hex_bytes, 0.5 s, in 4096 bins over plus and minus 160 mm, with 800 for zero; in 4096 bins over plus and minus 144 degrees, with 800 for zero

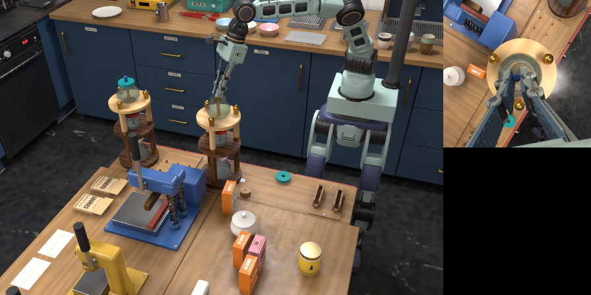R -34 791 1376, -32 94 -14, -41 0 91, 10. Base. Camera 1172, -2 60 80, 100 3 0

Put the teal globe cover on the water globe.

8008018058027FC801D43800800800
